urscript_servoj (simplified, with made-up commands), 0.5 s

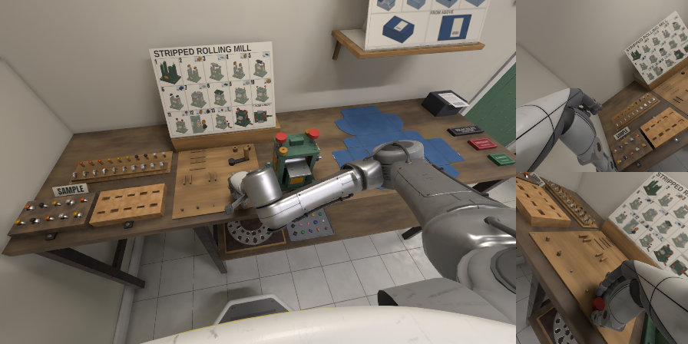R joints 54 38 -88 129 15 -82 87, 479 -6 17, 0 0 -100, 93 36 0, 27, tips 15 30 135, 25 73 136, 7 72 136, -11 43 72. L joints 0 89 47 122 95 -98 32, 435 517 445, 0 0 -100, -100 0 0, 104, tips 9 10 133, 25 -112 135, 6 -113 135, -11 -113 131. Torso joints 715. Base. Head -9 51. Camera 129 -10 600, 61 -10 -78, -16 -99 0
right: servoj([0.9433, 0.6592, -1.5364, 2.2549, 0.2661, -1.4349, 1.5260])
right: rq_move(189)
right: set_thumb([0.015, 0.030, 0.135])
right: set_index([0.025, 0.073, 0.136])
right: set_middle([0.007, 0.072, 0.136])
right: set_ring([-0.011, 0.043, 0.072])
left: servoj([-0.0016, 1.5587, 0.8138, 2.1328, 1.6516, -1.7157, 0.5598])
left: rq_move(0)
left: set_thumb([0.009, 0.010, 0.133])
left: set_index([0.025, -0.112, 0.135])
left: set_middle([0.006, -0.113, 0.135])
left: set_ring([-0.011, -0.113, 0.131])
set_torso([0.715])
set_base([0.000, 0.000, 0.0000])
set_head([-0.1577, 0.8966])

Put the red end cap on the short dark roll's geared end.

right: rq_move(246)
right: set_thumb([0.016, 0.039, 0.133])
right: set_index([0.025, 0.066, 0.135])
right: set_middle([0.007, 0.065, 0.135])
right: set_ring([-0.011, 0.043, 0.071])
set_base([0.000, 0.000, 0.0003])
